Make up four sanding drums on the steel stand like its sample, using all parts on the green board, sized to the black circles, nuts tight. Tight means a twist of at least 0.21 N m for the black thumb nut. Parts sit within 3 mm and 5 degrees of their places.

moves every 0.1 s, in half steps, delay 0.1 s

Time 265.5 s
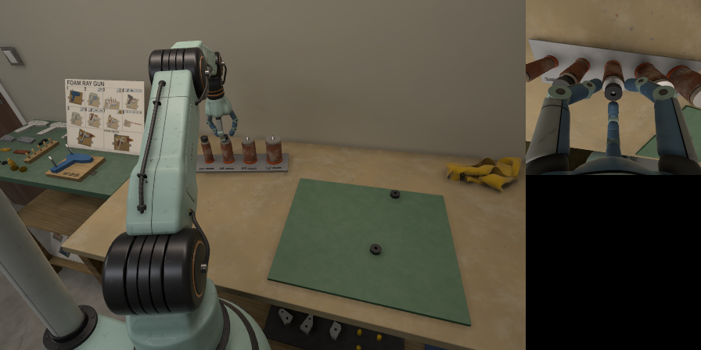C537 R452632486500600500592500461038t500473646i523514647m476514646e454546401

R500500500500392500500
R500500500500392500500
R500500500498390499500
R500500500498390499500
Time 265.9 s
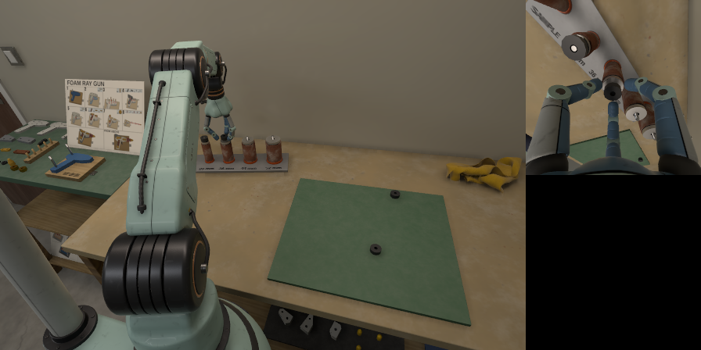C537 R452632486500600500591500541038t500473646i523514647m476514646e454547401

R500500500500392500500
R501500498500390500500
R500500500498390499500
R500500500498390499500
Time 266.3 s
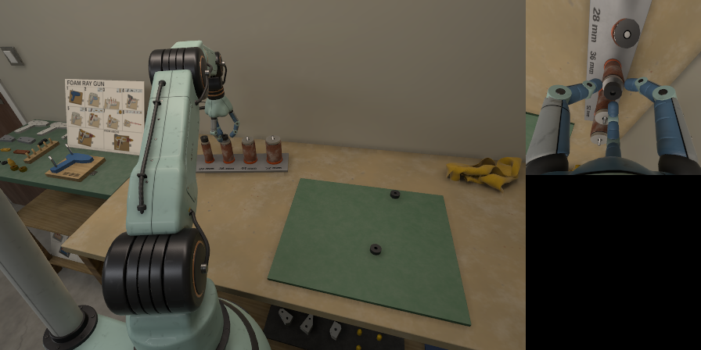C537 R452632486500600500531500595038t500473646i523514647m476514646e454546401

R500500500500392500500
R500500500500392500500
R500500500498392499500
R500500500498390499500
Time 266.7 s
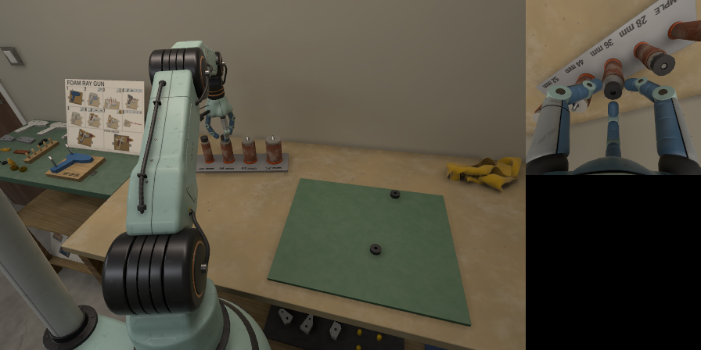C537 R452632486500600500452500588038t500473646i523514647m476514646e454546401

R500500500500390500500
R500500500500392500500
R500500500500390500500
R500500500499390497500
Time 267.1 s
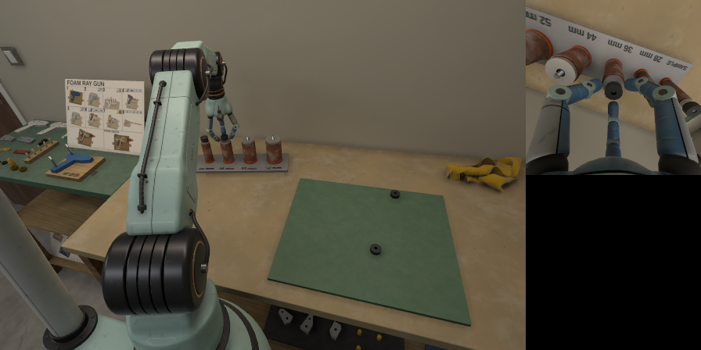C537 R452632486499600500403500523038t500473646i523514647m476514646e454547402

R500500500499390497500
R500500500500392500500
R500500500500390500500
R500500500500392500500
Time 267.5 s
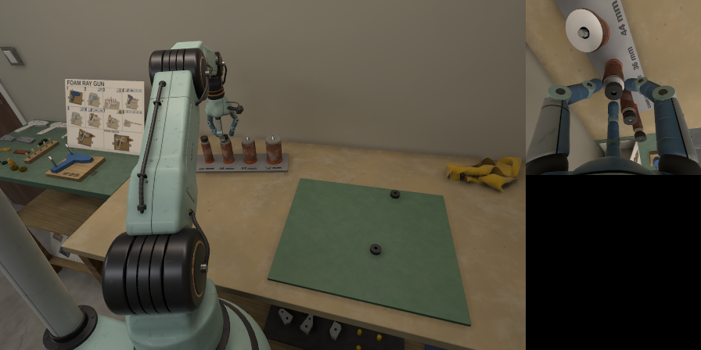C537 R452632486500600500418500443038t500473646i523514647m476514646e454547402

R500500500498392499500
R500500500498398499500
R500500500500438500500
R500500500500478500500
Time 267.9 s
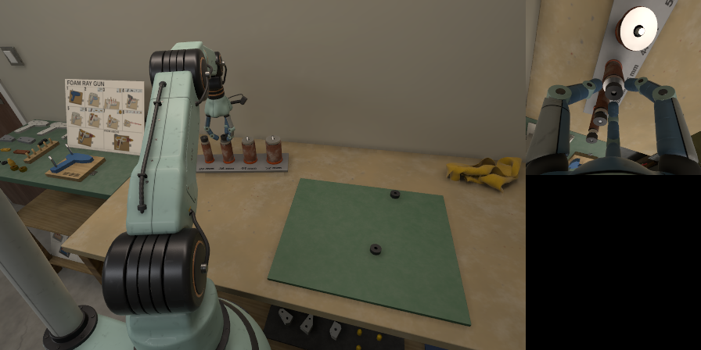C537 R452632486500600500479500402038t500473646i523514647m476514646e454547402

hold
hold
Rt500504500i495497500m504498500
R500500500500502500500
R500500500500504500500
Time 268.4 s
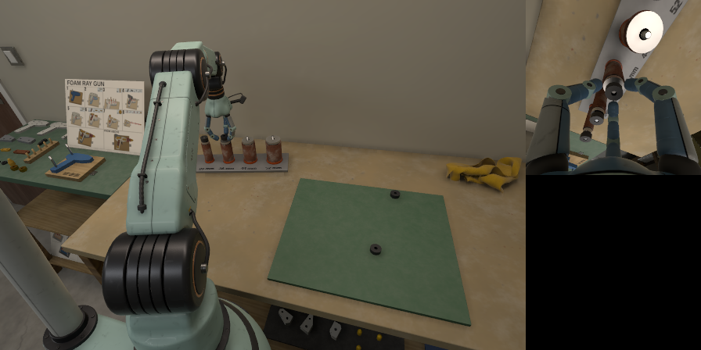C537 R452632486500600500483500401037t500474646i522513647m477513646e454547402

R500500500500504500500t500504500i495497499m504498500
R500500500500508500500t500504501i495497500m504498501
R500500500500512500500t500504500i498499500m504498500
R500500500502522501500t500504500i501500500m502499500
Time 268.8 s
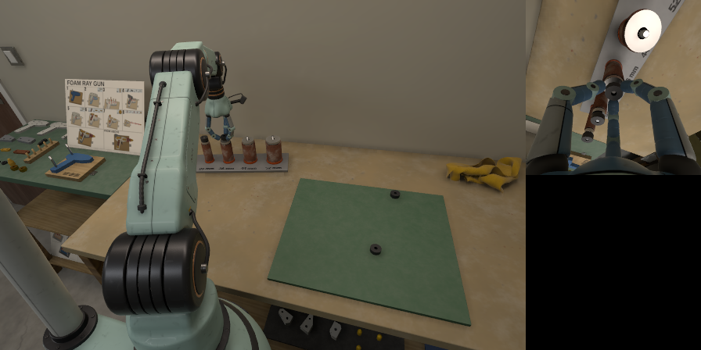C537 R452632486500600500479500402026t500479646i517510647m481511647e454547402

R500502500502536501500t500501500i497499499
R500500500500566500500t500507497i489494495m509494496
R500500500500594500500t500512494i481490490m516490491
R500500500500602500500t500515492i479489488m519489489
